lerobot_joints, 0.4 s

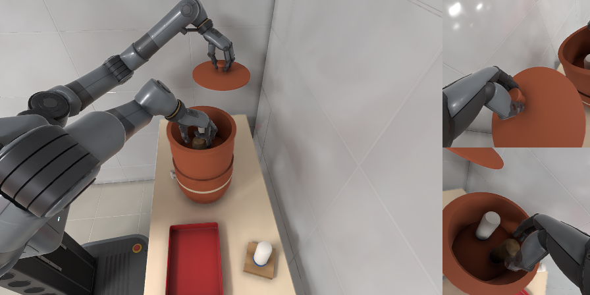R joints 133 34 -106 110 88 -58 100, 517 130 349, 0 0 -100, 100 9 0, 52, tips 17 12 124, 27 81 125, 6 81 125, -13 40 67. L joints 58 67 -13 71 88 -88 -24, 656 426 428, 8 -6 -100, -81 58 -10, 19, tips 17 -29 123, 25 -65 125, 6 -64 124, -14 -58 121. Torso joints 552. Camera 471 -431 908, 15 66 -74, 98 -20 2
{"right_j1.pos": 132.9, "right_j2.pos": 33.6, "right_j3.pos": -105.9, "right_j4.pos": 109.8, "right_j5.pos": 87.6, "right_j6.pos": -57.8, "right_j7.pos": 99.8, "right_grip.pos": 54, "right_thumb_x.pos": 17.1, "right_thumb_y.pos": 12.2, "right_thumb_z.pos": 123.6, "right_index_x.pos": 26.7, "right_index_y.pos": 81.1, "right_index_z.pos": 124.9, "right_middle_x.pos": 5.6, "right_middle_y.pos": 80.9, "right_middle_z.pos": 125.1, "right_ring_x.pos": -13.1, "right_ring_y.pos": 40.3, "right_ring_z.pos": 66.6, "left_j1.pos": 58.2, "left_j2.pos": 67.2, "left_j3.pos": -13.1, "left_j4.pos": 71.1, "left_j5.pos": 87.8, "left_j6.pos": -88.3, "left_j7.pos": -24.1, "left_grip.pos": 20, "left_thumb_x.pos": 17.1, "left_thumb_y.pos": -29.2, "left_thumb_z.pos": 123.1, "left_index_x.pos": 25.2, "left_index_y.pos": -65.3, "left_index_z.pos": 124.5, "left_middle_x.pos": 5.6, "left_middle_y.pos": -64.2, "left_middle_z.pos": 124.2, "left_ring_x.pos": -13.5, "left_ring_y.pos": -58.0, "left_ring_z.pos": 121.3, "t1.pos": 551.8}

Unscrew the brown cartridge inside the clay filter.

{"right_j1.pos": 136.0, "right_j2.pos": 16.0, "right_j3.pos": -104.9, "right_j4.pos": 89.4, "right_j5.pos": 108.8, "right_j6.pos": -83.8, "right_j7.pos": 129.6, "right_grip.pos": 54, "right_thumb_x.pos": 17.1, "right_thumb_y.pos": 12.4, "right_thumb_z.pos": 123.6, "right_index_x.pos": 26.6, "right_index_y.pos": 81.6, "right_index_z.pos": 124.9, "right_middle_x.pos": 5.6, "right_middle_y.pos": 80.7, "right_middle_z.pos": 125.1, "right_ring_x.pos": -13.1, "right_ring_y.pos": 40.6, "right_ring_z.pos": 66.6, "left_j1.pos": 58.3, "left_j2.pos": 67.3, "left_j3.pos": -12.9, "left_j4.pos": 71.3, "left_j5.pos": 87.9, "left_j6.pos": -88.5, "left_j7.pos": -23.9, "left_grip.pos": 5, "left_thumb_x.pos": 21.1, "left_thumb_y.pos": -65.2, "left_thumb_z.pos": 107.1, "left_index_x.pos": 23.2, "left_index_y.pos": -40.1, "left_index_z.pos": 115.0, "left_middle_x.pos": 5.6, "left_middle_y.pos": -46.2, "left_middle_z.pos": 114.2, "left_ring_x.pos": -13.7, "left_ring_y.pos": -57.9, "left_ring_z.pos": 121.3, "t1.pos": 552.0}
